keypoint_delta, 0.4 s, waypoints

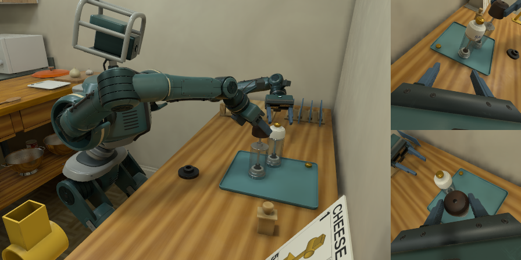R 213 343 837, 64 71 31, 43 0 -90, 57. L 346 408 1064, -9 58 -81, -99 -1 10, 73. Base. Camera 528, 0 39 92, 100 0 0

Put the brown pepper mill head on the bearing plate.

R499536500505500491496500509 L500500500 B500500500
